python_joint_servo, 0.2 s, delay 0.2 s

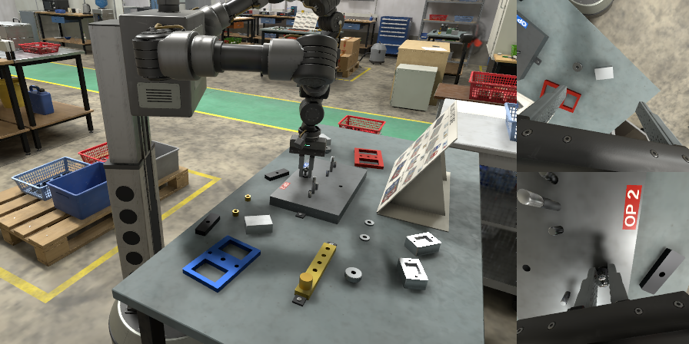R joints 93 13 -116 101 -65 -2 100, 482 -114 896, 0 0 -100, -97 23 0, 17. L joints 122 25 -125 86 -72 30 146, 585 271 1125, 0 0 -100, 0 100 0, 110. Torso joints 790. Base. Camera 309 -1200 1422, 2 90 -44, 100 0 3
right.servo_j([1.628, 0.235, -2.028, 1.769, -1.126, -0.028, 1.745])
right.gripper.move(0.017)
left.servo_j([2.129, 0.442, -2.183, 1.501, -1.257, 0.522, 2.557])
left.gripper.move(0.110)
torso.move(0.790)
base.move(0.000, 0.000, 0.000)

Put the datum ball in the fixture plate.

right.servo_j([1.622, 0.234, -2.030, 1.763, -1.123, -0.034, 1.741])
right.gripper.move(0.028)
left.servo_j([2.128, 0.442, -2.183, 1.500, -1.257, 0.522, 2.556])
